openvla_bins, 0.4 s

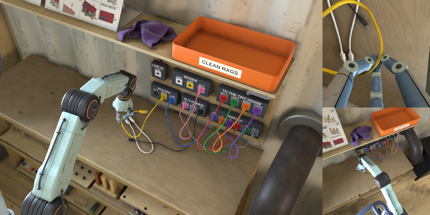R -198 59 1610, -17 72 67, -98 -3 -21, 0, tips 0 -6 148, 6 3 150, -6 4 150. Base. Camera 1298, 0 -72 -70

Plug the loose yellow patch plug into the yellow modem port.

100 171 153 128 102 101 13 128 128 128 128 128 128 128 128 128 128 128 128
